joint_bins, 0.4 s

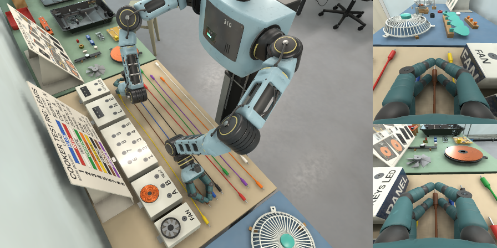R joints 75 20 -137 81 63 -101 -100, 402 -348 28, 0 -91 -42, -100 0 0, 0, tips 19 -7 131, 19 7 131, -19 13 132, -19 -11 131. L joints 70 26 -129 83 -125 106 78, 392 355 28, -1 91 -42, 100 1 0, 0, tips 19 7 131, 19 -6 132, -19 -13 131, -19 13 131. Torso joints 786. Base. Camera 663 572 912, -36 -48 -80, -83 55 4

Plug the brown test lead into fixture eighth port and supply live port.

134 131 129 137 129 124 129 0 128 128 128 128 128 128 128 128 128 128 128 128 133 131 129 137 129 132 129 0 128 127 127 128 131 125 128 135 125 128 121 125 128 128 128 128
